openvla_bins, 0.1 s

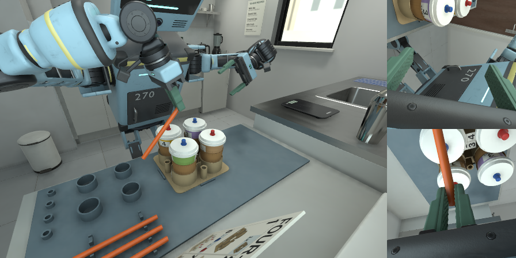R -41 -66 475, 33 71 62, -53 -40 74, 10. L 139 -191 710, -77 63 -5, -53 -69 -49, 97. Base. Camera 446, 1 -88 -48

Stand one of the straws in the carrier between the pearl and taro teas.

135 111 132 136 133 117 0 128 128 128 128 128 128 224 128 128 128
